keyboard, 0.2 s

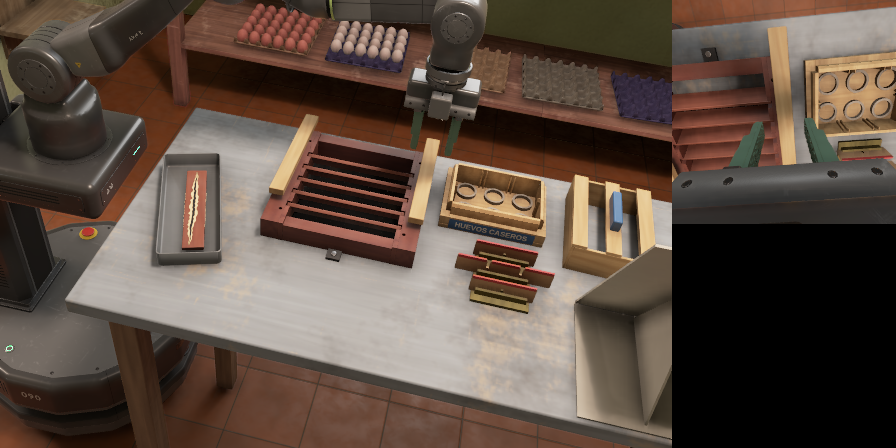R 212 692 939, -1 100 -1, 97 0 -22, 46. Base. Camera 808, 5 69 73, 100 -8 0

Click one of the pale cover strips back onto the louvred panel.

> a1 f31 s4 k1
